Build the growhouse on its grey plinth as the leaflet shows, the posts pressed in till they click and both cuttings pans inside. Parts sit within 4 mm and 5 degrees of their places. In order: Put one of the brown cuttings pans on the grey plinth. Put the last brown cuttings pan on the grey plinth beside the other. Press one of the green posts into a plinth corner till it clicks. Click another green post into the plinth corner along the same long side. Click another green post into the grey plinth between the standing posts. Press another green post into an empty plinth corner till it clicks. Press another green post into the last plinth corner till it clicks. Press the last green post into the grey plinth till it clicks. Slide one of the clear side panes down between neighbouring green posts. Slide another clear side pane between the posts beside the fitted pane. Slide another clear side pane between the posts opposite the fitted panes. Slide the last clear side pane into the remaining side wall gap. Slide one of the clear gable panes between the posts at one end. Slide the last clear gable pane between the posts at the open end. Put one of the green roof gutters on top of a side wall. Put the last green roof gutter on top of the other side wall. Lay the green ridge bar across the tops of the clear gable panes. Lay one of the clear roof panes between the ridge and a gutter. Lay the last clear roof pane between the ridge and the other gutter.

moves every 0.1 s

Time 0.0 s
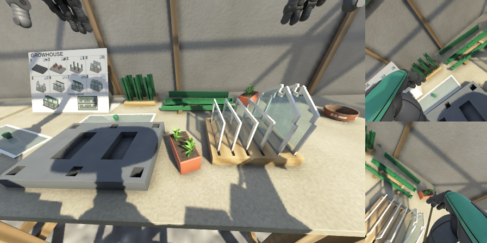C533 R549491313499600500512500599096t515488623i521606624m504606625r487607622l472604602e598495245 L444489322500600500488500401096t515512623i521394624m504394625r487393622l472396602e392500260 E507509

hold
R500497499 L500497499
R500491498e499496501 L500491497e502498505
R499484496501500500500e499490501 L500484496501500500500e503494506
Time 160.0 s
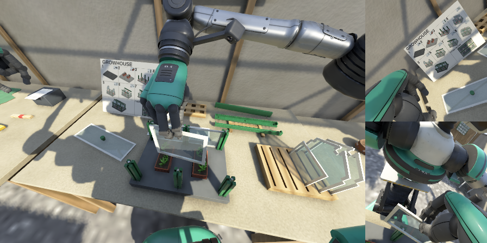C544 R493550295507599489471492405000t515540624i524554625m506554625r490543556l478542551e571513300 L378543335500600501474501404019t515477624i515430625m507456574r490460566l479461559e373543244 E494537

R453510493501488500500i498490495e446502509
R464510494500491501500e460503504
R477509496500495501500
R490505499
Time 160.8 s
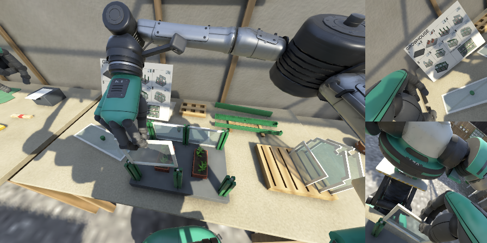C544 R476555293509599491485493401000t515540624i524554625m506554625r490543556l478542551e551515303 L378543335500600501474501404019t515477624i515430625m507456574r490460566l479461559e373543244 E494537

R499499499503502503500
R500503499502502502500
R500509500
R500511500
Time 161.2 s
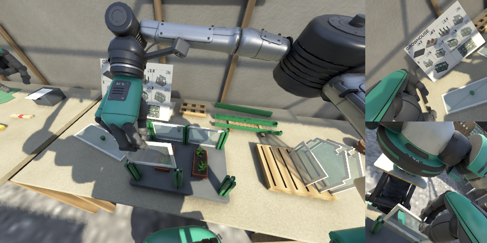C544 R475557293506600494483495402000t515540624i524554625m506554625r490543556l478542551e553515303 L378543335500600501474501404019t515477624i515430625m507456574r490460566l479461559e373543244 E494537

R500509500
R499507500
R499506500501500501500
R501505499501500502500e504500500
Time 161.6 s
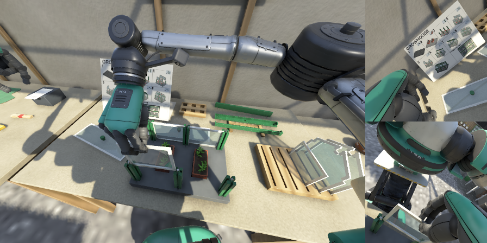C544 R475560293505600495483496402000t515540624i524554625m506554625r490543556l478542551e553517303 L378543335500600501474501404019t515477624i515430625m507456574r490460566l479461559e373543244 E494537

R504505499501500504500e509500500
R505506499501500505500e512501500
R506506499500500505500
R504504499500500503500
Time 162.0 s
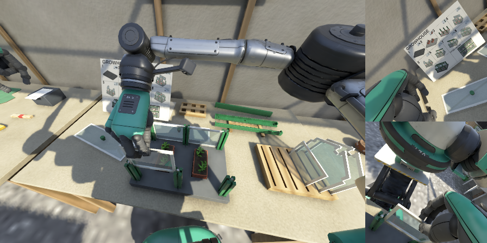C544 R477563293499600496483496402000t515540624i524554625m506554625r490543556l478542551e558518304 L378543335500600501474501404019t515477624i515430625m507456574r490460566l479461559e373543244 E494537

hold
hold
hold
R501505500
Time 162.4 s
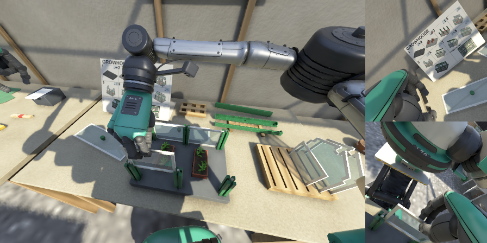C544 R477564293498600496483496402000t515540624i524554625m506554625r490543556l478542551e559518304 L378543335500600501474501404019t515477624i515430625m507456574r490460566l479461559e373543244 E494537

R502511500501500501500
R502517500
R501521500500500501500
R500523500
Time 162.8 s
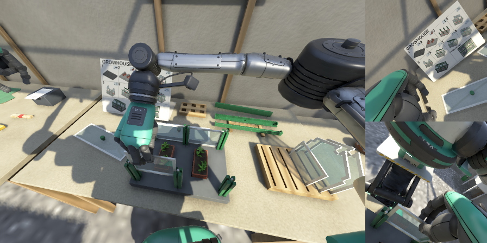C544 R477572293497600496483496402000t515540624i524554625m506554625r490543556l478542551e560522304 L378543335500600501474501404019t515477624i515430625m507456574r490460566l479461559e373543244 E494537

R500524499e501508501
R500524499
R500523500
R500521500
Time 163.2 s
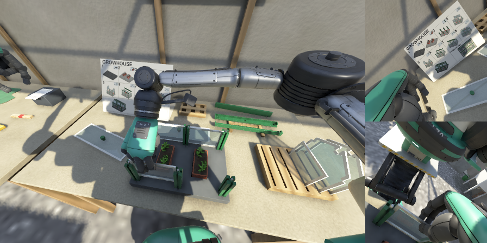C544 R477582293497600496483496402000t515540624i524554625m506554625r490543556l478542551e560526305 L378543335500600501474501404019t515477624i515430625m507456574r490460566l479461559e373543244 E494537

R500518500
R500513499
R500508499
R500503500
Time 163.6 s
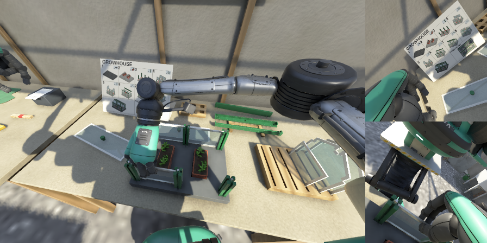C544 R477587293497600496483496402000t515540624i524554625m506554625r490543556l478542551e559530305 L378543335500600501474501404019t515477624i515430625m507456574r490460566l479461559e373543244 E494537

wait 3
Rt501510496i498495498m500495497
Rt499500500i500499500m500499500
Rt500499500i500501500m500501500
Rt500499500i501502500m500502500
Rt500499500i500502500m500502500
Rt500498500i500503500m500503500
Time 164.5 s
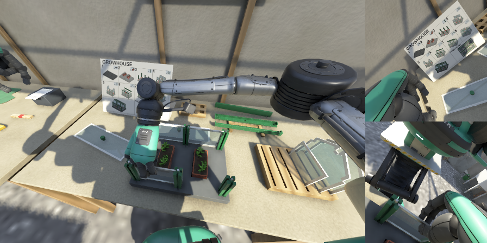C544 R477587293497600496483496402003t515538625i524556625m506556625r490543556l478542551e559530305 L378543335500600501474501404019t515477624i515430625m507456574r490460566l479461559e373543244 E494537

Rt500494500i500506500m500505500r500498504l500499503
R501500499r500499504
Rt500497500i500502501r500498507l501498506e500496500
R500500500i499500501r500500504l501499503
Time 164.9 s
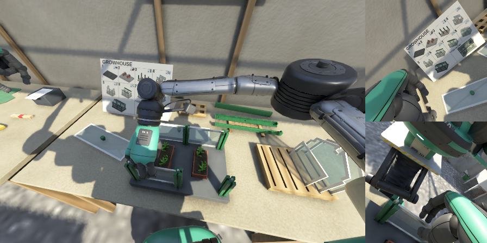C544 R477588293497600496483496402014t515532625i524562625m506561625r490541560l478540555e559529305 L378543335500600501474501404019t515477624i515430625m507456574r490460566l479461559e373543244 E494537

R500495500r500500503l500500503
R500487500r500500502l500500502
R509481500501502500500r500500502
R523480502501505500500r500500502
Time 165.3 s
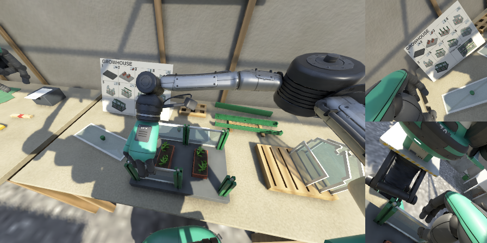C544 R479583293497600497482496402013t515532625i523561626m506561626r490541564l478540558e561527304 L378543335500600501474501404019t515477624i515430625m507456574r490460566l479461559e373543244 E494537

R537481503501509500500l501500501e544487490
R546482504502513499500r500499501e553486484
R550483504502515499500e557489478
R551485504502515498500r500499501e557494473
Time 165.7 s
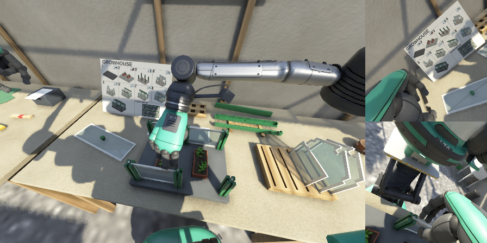C544 R497575294497600500465499406013t515533625i523561626m506561626r490540565l479540559e582522298 L378543335500600501474501404019t515477624i515430625m507456574r490460566l479461559e373543244 E494537

R551486504502516498500e552496469
R550488505502517498500e549499465
R549491505502518497500e545502462
R548493506502518497500e540505461
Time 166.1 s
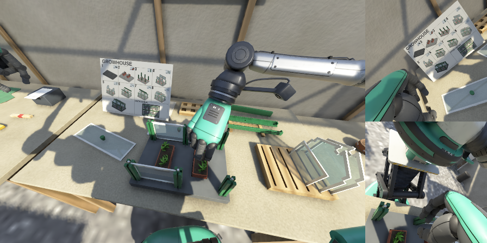C544 R518570296500600504443503418013t515533625i523561626m506561626r490540566l479540559e604521283 L378543335500600501474501404019t515477624i515430625m507456574r490460566l479461559e373543244 E494537

R547495506502517497500e535507460
R546498506502517497500e530510460
R544500506501518497500
R544503506501518497500
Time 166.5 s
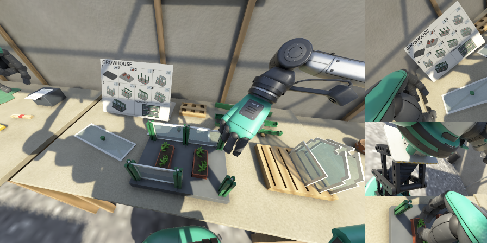C544 R538569299505600506424508436013t515533625i523561626m506561626r490540566l479540559e618526265 L378543335500600501474501404019t515477624i515430625m507456574r490460566l479461559e373543244 E494537

R544505506501517497500
R544507506502517497500
R544508506501517496500
R544509505501517496500
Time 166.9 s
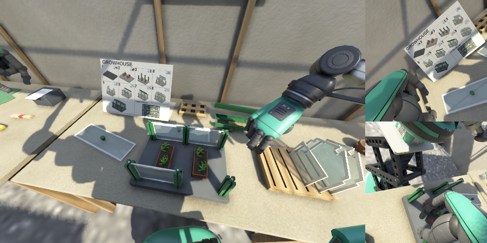C544 R557572301510599506410512457013t515533625i523561626m506561626r490540566l479540559e624532249 L378543335500600501474501404019t515477624i515430625m507456574r490460566l479461559e373543244 E494537

R544510505501518496500
R546511505501518496500
R547511505501517496500e501511472
R549511505500517496500e500511475
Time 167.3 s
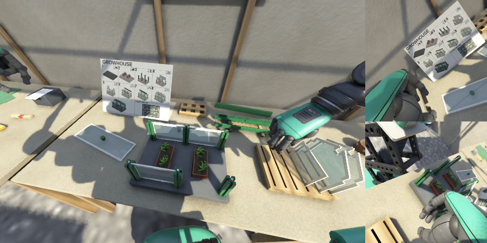C544 R577577303517599503403517482013t515533625i523561626m506561626r490540566l479540559e626536235 L378543335500600501474501404019t515477624i515430625m507456574r490460566l479461559e373543244 E494537

R550512505500517497500e499510478
R550512505500516497500
R549513504500514497500
R547513504500513497500
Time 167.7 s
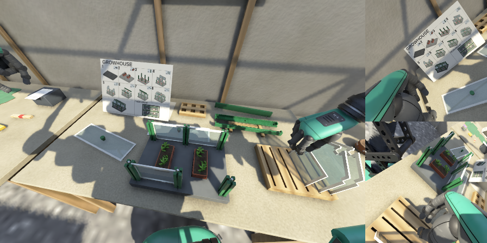C544 R599582304520598498402521506013t515533625i523561626m506561626r490540566l479540559e626539227 L378543335500600501474501404019t515477624i515430625m507456574r490460566l479461559e373543244 E494537

R540512503500510497500
R528510502500507498500
R516506501
R506502501500501499500
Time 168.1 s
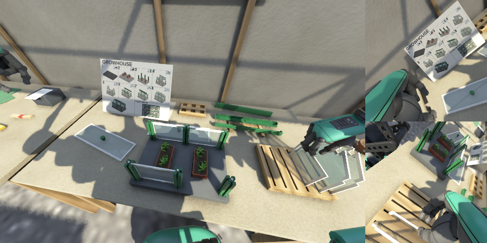C544 R612587305522597496404523517013t515533625i523561626m506561626r490540566l479540559e625539224 L378543335500600501474501404019t515477624i515430625m507456574r490460566l479461559e373543244 E494537

hold
hold
R500500500
R501503499
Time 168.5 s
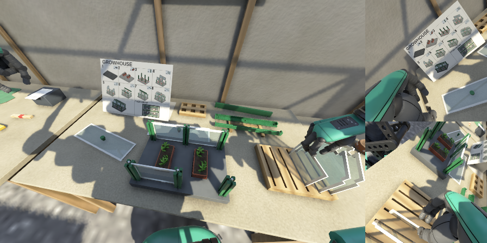C544 R612587305523597496404524517013t515533625i523561626m506561626r490540566l479540559e625539225 L378543335500600501474501404019t515477624i515430625m507456574r490460566l479461559e373543244 E494537

R503508499500501500500
R504512499e499504498
R503513499
R501512499500500501500
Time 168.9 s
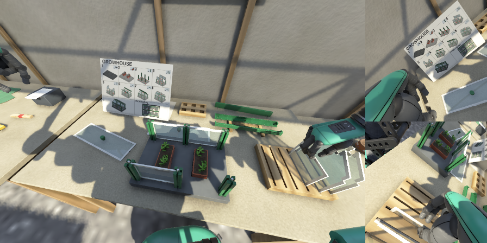C544 R614591305523597495404523517013t515533625i523561626m506561626r490540566l479540559e625540224 L378543335500600501474501404019t515477624i515430625m507456574r490460566l479461559e373543244 E494537

R500510500501500502500
R499507500501500505500
R499503500502499511500
R499499501503498515500
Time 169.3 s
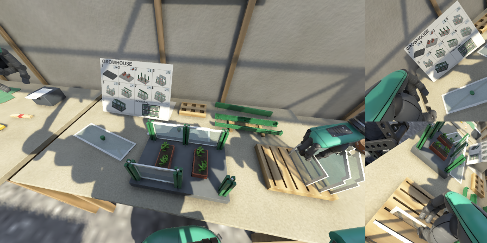C544 R613594305515599497403515517013t515533625i523561626m506561626r490540566l479540559e625540224 L378543335500600501474501404019t515477624i515430625m507456574r490460566l479461559e373543244 E494537

R499498500502498515500
R499499500501499511500
R499500500501500505500
hold
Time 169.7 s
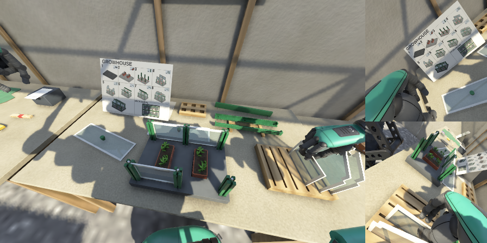C544 R612594305499600500401499516013t515533625i523561626m506561626r490540566l479540559e625540224 L378543335500600501474501404019t515477624i515430625m507456574r490460566l479461559e373543244 E494537

hold
Rt500506500i500494500m500495500
hold
Rt500506500i500493500m500494500
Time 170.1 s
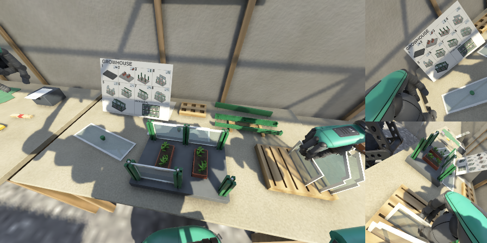C544 R612594305499600500401499516006t515537625i524557626m506557626r490540566l479540559e625541224 L378543335500600501474501404019t515477624i515430625m507456574r490460566l479461559e373543244 E494537

Rt500506500i500494500m500494500
Rt500502499i500497499m500494499
Rt501508497i499494498m500497498r500500499
Rt502517493i498492496m500495496r500500497l500500498
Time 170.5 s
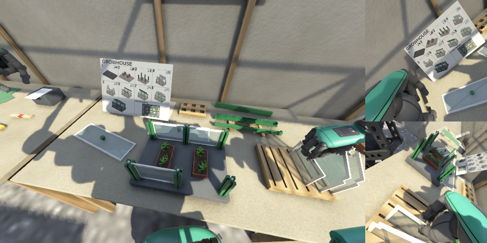C544 R612594305499600500401499516000t514537625i524552626m506553626r490540566l479540559e625541224 L378543335500600501474501404019t515477624i515430625m507456574r490460566l479461559e373543244 E494537

Rt503525490i498492496m499494496
Ri498492496r500500497l501500497
Rt503523491i498492496r500500497
Rt503522491i498492496m500494497l501501498
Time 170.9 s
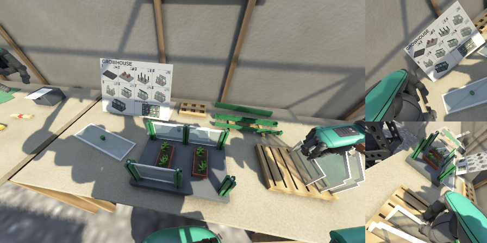C544 R612594305499600500401499516000t514538625i524551626m505552624r490540562l479540556e625541224 L378543335500600501474501404019t515477624i515430625m507456574r490460566l479461559e373543244 E494537

Ri498492496r500500497l500500498
hold
Ri498492496r500501497l500500498
hold
Ri498492496r500501498l500501498
R499499500
R499493499
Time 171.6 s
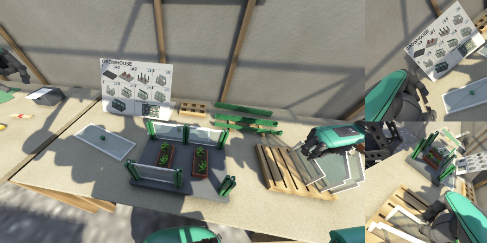C544 R612594305499600500401499516000t515538625i524551626m506552624r490541557l478541552e625541224 L378543335500600501474501404019t515477624i515430625m507456574r490460566l479461559e373543244 E494537

R499485499i498492495m500495497r500501499l500501499
R498478500500499500500
R495474500500498500500
R483473500499494500500i497490496m499493497r499501499
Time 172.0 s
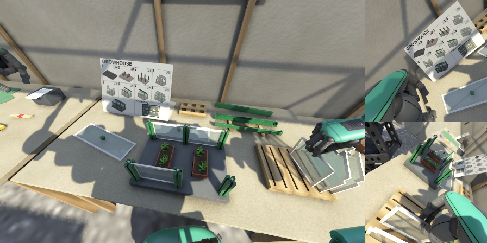C544 R611586305499600500401499515000t515540624i525553625m507554625r490542557l478542551e625540223 L378543335500600501474501404019t515477624i515430625m507456574r490460566l479461559e373543244 E494537

R471475500499490501500e500501511
R463482500499486501500
R460489500499485501500
R459498500498485501500
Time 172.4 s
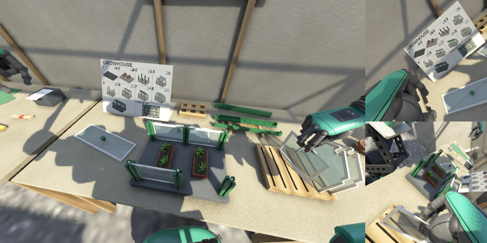C544 R596579305498600498400498496000t514540624i524553626m506555625r489542556l478542551e626540229 L378544335500600501474501404019t515477624i515430625m507456574r490460566l479461559e373543244 E494537

R461502501499487501500
R469502501499492501500
R479500500500496501500
R490500499i497489495m500491495r500501500
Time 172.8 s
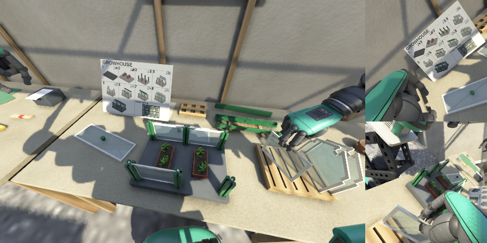C544 R583579305498600497401497483000t514540624i524553626m506555625r489542556l478542551e626537235 L378544335500600501474501404019t515477624i515430625m507456574r490460566l479461559e373543244 E494537

R497500500500500500500
hold
hold
hold
